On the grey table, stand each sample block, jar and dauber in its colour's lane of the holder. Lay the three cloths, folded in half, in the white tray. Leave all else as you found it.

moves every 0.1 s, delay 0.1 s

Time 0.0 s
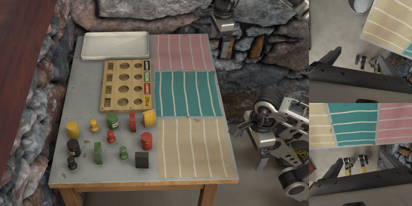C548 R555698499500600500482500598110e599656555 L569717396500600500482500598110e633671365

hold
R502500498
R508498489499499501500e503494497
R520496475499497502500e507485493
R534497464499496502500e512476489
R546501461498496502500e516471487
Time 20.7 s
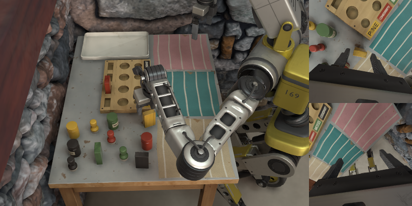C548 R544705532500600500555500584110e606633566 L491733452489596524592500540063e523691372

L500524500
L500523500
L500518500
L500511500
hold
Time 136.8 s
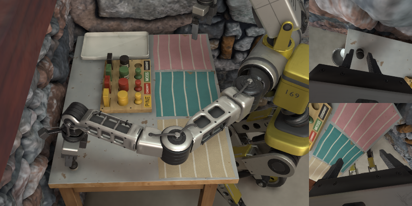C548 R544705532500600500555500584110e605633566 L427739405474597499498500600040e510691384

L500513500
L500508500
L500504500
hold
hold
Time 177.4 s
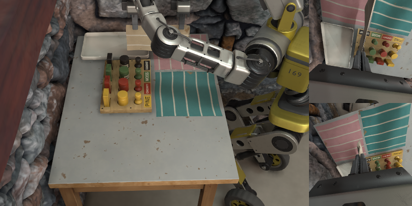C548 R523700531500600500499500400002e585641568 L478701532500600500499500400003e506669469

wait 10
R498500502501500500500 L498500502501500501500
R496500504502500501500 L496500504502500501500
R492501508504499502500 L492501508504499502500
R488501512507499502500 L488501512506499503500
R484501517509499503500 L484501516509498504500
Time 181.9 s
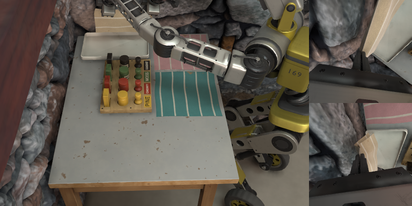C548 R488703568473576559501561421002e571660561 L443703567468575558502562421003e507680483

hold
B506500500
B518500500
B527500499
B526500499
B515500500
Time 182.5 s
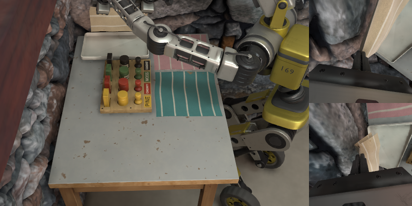C548 R480704574473576559501561421002e563660566 L435704573468575558502562421003e499680488

hold
hold
hold
hold
hold
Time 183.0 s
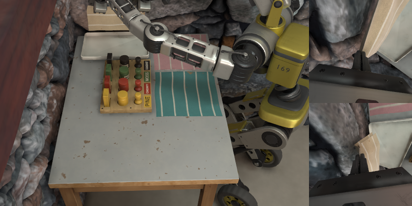C548 R479703574473576559501561421002e562660567 L435703573468575558502562421003e498680489

hold
R500500500 L500500500
hold
hold
hold
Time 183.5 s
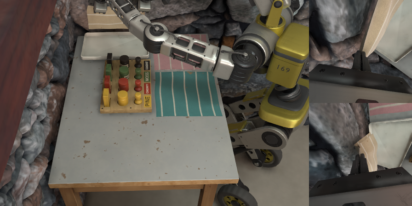C548 R479703574473576559501561421002e562660567 L435703573468575558502562421003e498680489

hold
hold
hold
hold
hold
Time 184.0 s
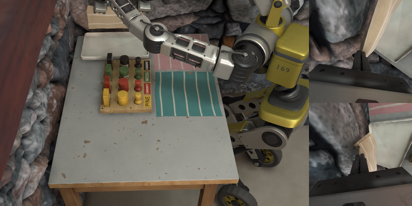C548 R479703574473576559501561421002e562660567 L435703573468575558502562421003e498680489

hold
hold
hold
hold
hold
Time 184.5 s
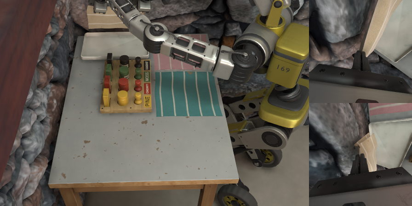C548 R479703574473576559501561421002e562660567 L435703573468575558502562421003e498680489

hold
hold
hold
hold
hold
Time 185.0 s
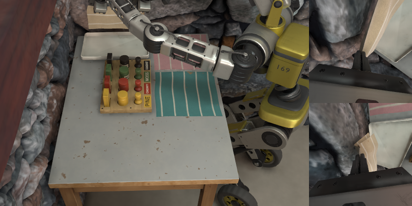C548 R479703574473576559501561421002e562660567 L435703573468575558502562421003e498680489

hold
hold
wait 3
R500501500 L499501500
R500503501 L499503501
R500506502501500500500 L499506502501500500500
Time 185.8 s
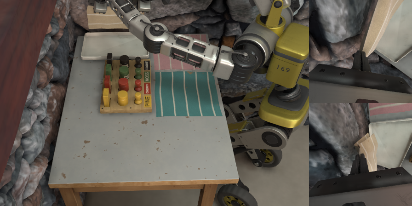C548 R479704574473576559501561421002e562661567 L435704573468575558502562421003e498681489

R500508503502500500500 L499508503502500500500
R499510503502500500500 L499511503502500500500
R499513504502500499500e496511505 L499514504502500500500
R499514504503500499500 L498515505502500500500
R499514505503501500500 L498515505503500500500
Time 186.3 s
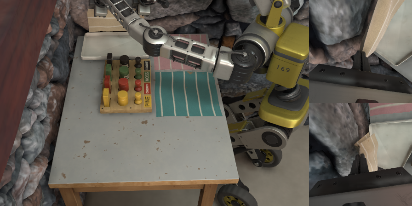C548 R479709576473574561502564423002e561664568 L434709575468573560502564423003e498685488

R499514504 L499514504
R499514504502500500500e497509503 L498514504502500500500
R499514504503500500500e497512505 L498514505503501500500
R500514504503500499500 L499514504503501500500
R500514504 L498514503502500500500
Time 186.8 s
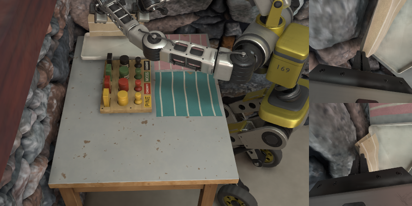C548 R478717578474571565502568426002e559670570 L433717577469570564502568427003e497690488

R499514502502500500500 L499514502
R499514499501500500500 L499514499
R500513494499500500500 L499514495499500500500
R501512491496500500500 L500513491497500500500
R501511488495500500500 L500510488495500499500
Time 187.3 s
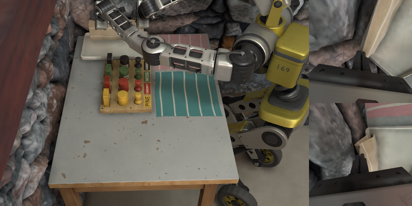C548 R478725578474571565502568427002e558673569 L433725577470570564502568426003e497694486

R501509487494501500500 L500509486494501499500
R500509486494500499500 L500509486494501499500
R500510486494500499500 L500510486494500499500
R501511486494500499500 L500510487494500499500
R501510487493501499500 L500511487493501499500
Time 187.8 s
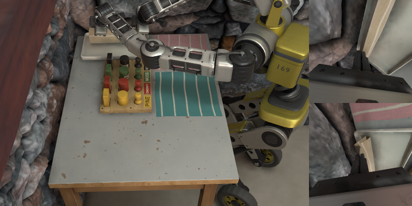C548 R478730570475578557502559419002e557676568 L433730569471578556502559420003e496694483

R501510487493501500500 L500511487493501499500
R500511487493500500500 L500511487493500499500
R500511487493500499500 L500511487493500500500
R501511488493500499500 L500512488493500500500
R501512488493500500500 L500512488493500499500
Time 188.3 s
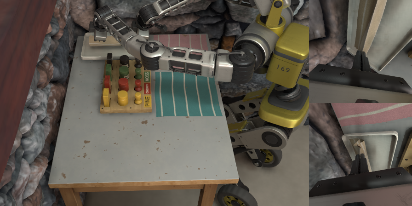C548 R478736563476585546502548412002e556679568 L433736562473585546502548412003e495695482

R500513489493500500500 L500512489492500499500
R500513489493500499500 L500513489492500499500
R501512488493500500500 L500512489493501499500
R501511488493500500500 L500512488494501499500e500498499
R501509491495500500500 L500510490495500500500
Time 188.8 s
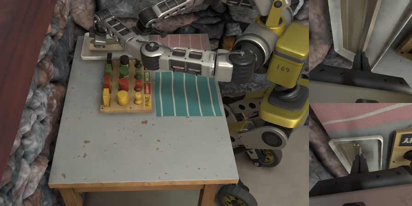C548 R478743557476591535502536407002e556683568 L434743556475591534502536407003e496695483

R500508493496500500500 L500507493
R500505495 L500504495498499500500
R500503497499500500500 L499503497498500500500
L500501499
hold
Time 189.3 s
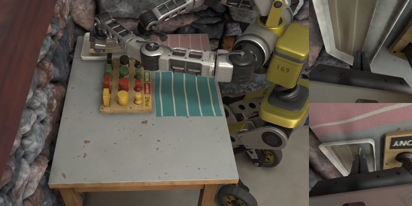C548 R478746554477593530502531405002e556684568 L434746553475592530502531405003e496695483

hold
hold
R500500500500500500514 L500501500500500500513
hold
hold
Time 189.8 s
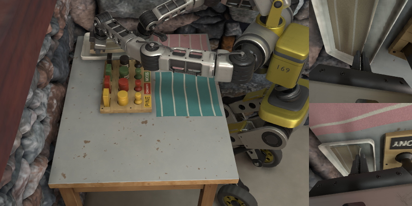C548 R478746554477593530502531405017e556684568 L434746552475592530502531405016e496695483

hold
R500500500500500500510 L500499501500500500510
hold
hold
hold
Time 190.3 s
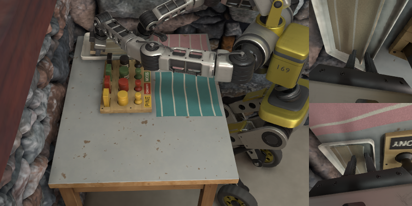C548 R478746554477593530502531405026e556684568 L434746553475592530502531405026e496695483

R500499500
R501497499 L500498499
R502495498 L501495498
R502490497 L503490496
R503485496 L504485496
R505481495 L505481495
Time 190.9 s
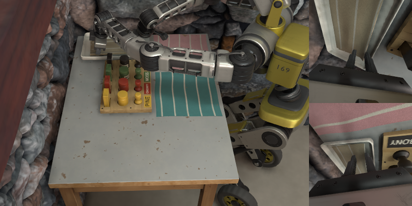C548 R479742552477592530502531405026e556681569 L435742551475592530502531405026e495693480

R505479495500500500506 L505480496500500500507
R503479499 L503478500501500500500
R500478504501500499507 L502478504502499500506
R499478507 L502478507
R500478507501500500506 L501478508502500501507
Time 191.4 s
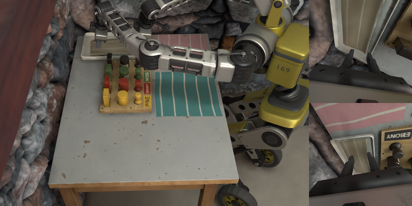C548 R481730553477592531502532405040e557675569 L436730552475592531503533406039e495688478

R499478508 L500478508503500501500
R499479508501500500505 L500478507502500501505
R499481507 L500481507502500500500
R499483506501500500500 L500483506502500500500
R499488504 L500489504
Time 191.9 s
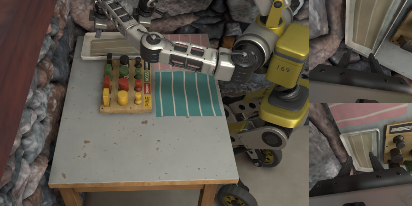C548 R480719557477592532502534406050e559670569 L436719556474590535502537407051e496684482

R500493502 L500494503
L500497501
R500499501 L500498500
hold
hold
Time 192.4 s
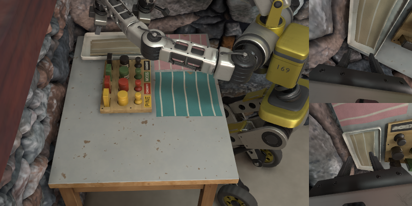C548 R480717558477592533502534406050e559670569 L437717556474590535502537407051e496683483

hold
B496500500
B484500500
B468500501
B455500501
B449500501
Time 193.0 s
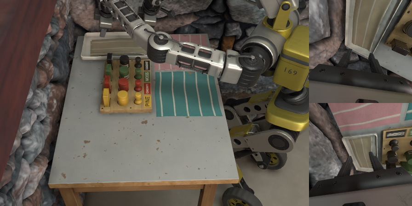C548 R490717551477592532502534406050e569670562 L447717549474590535503537407051e506683476

B449500501
B455500501
B467500501
B483500500
L499502501500500500500
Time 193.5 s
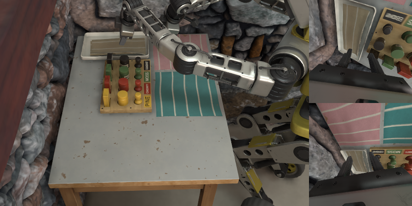C548 R508717538476592533502534406050e586670550 L465717537473590535503537407051e524683464

hold
hold
hold
hold
hold
R501500499500499500500 L501500498500499500500
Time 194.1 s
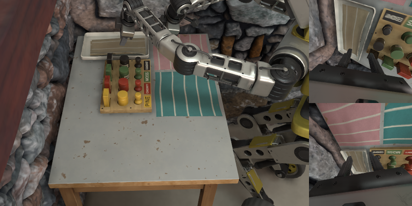C548 R507717539477592533502534406050e586670551 L464717538473590535503537407051e524683464

R503501499500497499500 L503500495500497499500
R505501498500495498500 L505501489499495497500
R507502496499492497500 L507501485499493496500
R509504495499489496500 L510501479499489495500
R510505495499487495500 L514502474499487494500
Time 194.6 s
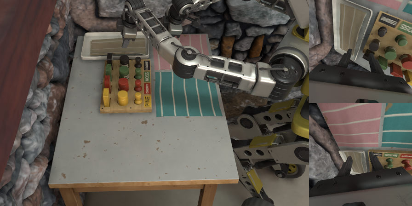C548 R510718538477593530513533407050e587669555 L467717532474591532513536408051e522683456

R510505495499486494500 L515502472499487494500
R510505495499486494500 L515502472499487494500
R509505495499486494500 L517502472499486493500
R508505495499486494500 L518502472499486493500
R508505495499486495500 L518502473499487493500e502497476
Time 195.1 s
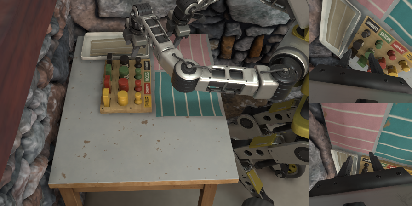C548 R515721535480595522541529413050e588669560 L475718517477594524541532414051e522684441

R507504494499486495500 L518502473498487493500
R506504494499486494500 L519501473498486494500
R506505493499486494500 L520502473499486494500
R506505493499486495500 L521502474499486493500
R505505492499487495500 L521502475499487493500
